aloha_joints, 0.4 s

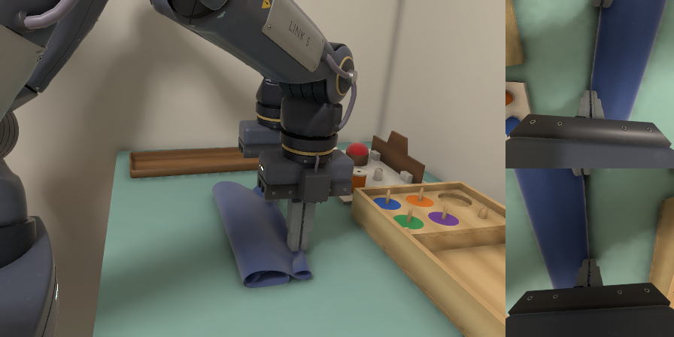R joints -19 44 8 82 -26 66 -49, 504 -35 25, -1 0 -100, 100 -4 -1, 2. L joints -3 41 20 86 -35 68 -56, 513 110 25, -1 1 -100, -100 4 1, 2. Torso joints 374. Base. Camera 306 -489 323, 26 89 -37, 97 -26 4
[-0.053, 0.709, 0.349, 1.494, -0.611, 1.180, -0.970, 0.02, -0.331, 0.771, 0.145, 1.437, -0.459, 1.147, -0.852, 0.02, 0.374, 0.000, 0.000, 0.000]

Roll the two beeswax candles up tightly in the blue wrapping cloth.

[-0.050, 0.713, 0.346, 1.501, -0.615, 1.167, -0.969, 0.14, -0.329, 0.776, 0.143, 1.443, -0.462, 1.135, -0.850, 0.14, 0.374, 0.000, 0.000, 0.000]
